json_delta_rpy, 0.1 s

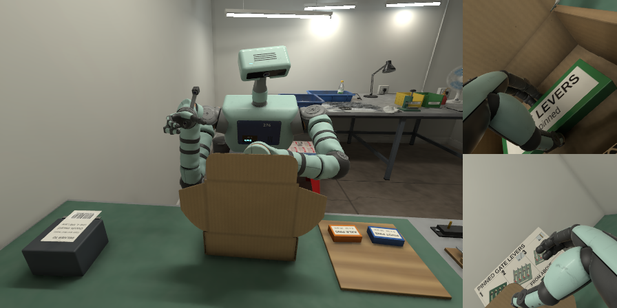R 604 -171 299, 70 71 0, 71 -70 0, 60, tips 13 3 105, 18 75 106, 3 75 105. L 649 -16 21, 0 0 -100, -100 0 0, 46, tips 12 -10 105, 18 -69 105, 3 -69 105. Base. Camera 1143 -4 449, -92 -11 -38, -11 99 -1

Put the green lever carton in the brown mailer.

{"left": {"grip": 0.61, "thumb": {"thumb_x": -0.1, "thumb_y": 1.2, "thumb_z": 0.2}, "index": {"index_x": 0.0, "index_y": -1.7, "index_z": 0.1}, "middle": {"middle_x": 0.0, "middle_y": -1.6, "middle_z": 0.2}}}
